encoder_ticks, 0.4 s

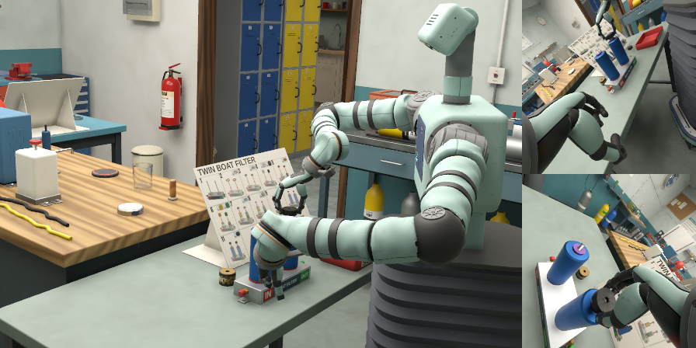R joints 73 44 -78 129 75 -113 136, 391 -61 199, 0 0 -100, 100 2 0, 33, tips 7 17 104, 20 63 106, 4 63 105. L joints 15 77 -24 103 129 -70 -27, 378 340 148, -16 -10 -98, -50 87 -1, 21, tips 14 -16 90, 14 -63 92, 5 -36 62. Torso joints 324. Base. Camera 243 1534 722, 14 -96 -26, -99 -15 4
2878,2544,1165,3519,2906,762,3598,33,7,17,104,20,63,106,4,63,105,2219,2921,1775,3215,3512,1253,1739,21,14,-16,90,14,-63,92,5,-36,62,324,0,0,2048

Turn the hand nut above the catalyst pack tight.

2902,2591,1190,3551,2956,760,3590,44,8,10,104,19,69,106,4,69,106,2218,2922,1775,3216,3511,1254,1739,21,14,-16,90,14,-63,91,5,-36,62,324,0,0,2048
